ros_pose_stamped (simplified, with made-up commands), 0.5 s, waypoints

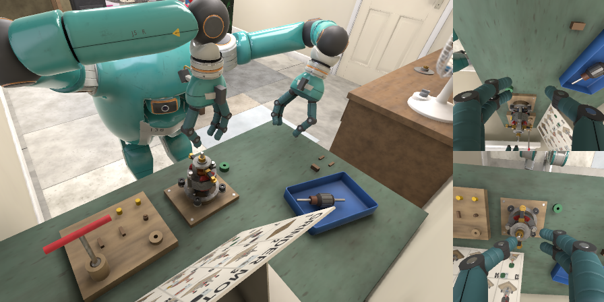R 463 -38 184, 0 0 -100, -24 97 0, 33, tips 0 -25 145, 12 24 146, -12 25 146. L 467 222 131, 5 -42 -91, 99 12 0, 49, tips 0 34 146, 12 -33 147, -12 -33 147. Base. Camera 854 -263 526, -62 45 -65, 54 84 7
right_pose: {position: {x: 0.4635, y: -0.0382, z: 0.1841}, orientation: {x: -0.118, y: 0.993, z: 0.002, w: 0.002}}
right_gripper: {position: 0.0329}
right_thumb: {thumb_x: 0.0000, thumb_y: -0.0254, thumb_z: 0.1455}
right_index: {index_x: 0.0115, index_y: 0.0245, index_z: 0.1464}
right_middle: {middle_x: -0.0115, middle_y: 0.0248, middle_z: 0.1464}
left_pose: {position: {x: 0.4669, y: 0.2221, z: 0.1315}, orientation: {x: 0.649, y: 0.729, z: -0.142, w: 0.163}}
left_gripper: {position: 0.0492}
left_thumb: {thumb_x: 0.0000, thumb_y: 0.0337, thumb_z: 0.1456}
left_index: {index_x: 0.0115, index_y: -0.0325, index_z: 0.1466}
left_middle: {middle_x: -0.0115, middle_y: -0.0327, middle_z: 0.1466}
base: {forward: 0.0000, left: 0.0000, turn_left: 0.000}

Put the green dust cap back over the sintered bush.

right_pose: {position: {x: 0.4275, y: 0.0348, z: 0.1009}, orientation: {x: -0.401, y: 0.916, z: 0.003, w: 0.003}}
right_gripper: {position: 0.0331}
right_thumb: {thumb_x: 0.0000, thumb_y: -0.0248, thumb_z: 0.1453}
right_index: {index_x: 0.0115, index_y: 0.0241, index_z: 0.1464}
right_middle: {middle_x: -0.0115, middle_y: 0.0251, middle_z: 0.1465}
left_pose: {position: {x: 0.4671, y: 0.2223, z: 0.1314}, orientation: {x: 0.649, y: 0.729, z: -0.142, w: 0.163}}
left_gripper: {position: 0.0499}
left_index: {index_x: 0.0115, index_y: -0.0334, index_z: 0.1467}
left_middle: {middle_x: -0.0115, middle_y: -0.0329, middle_z: 0.1466}
base: {forward: 0.0001, left: 0.0000, turn_left: 0.000}
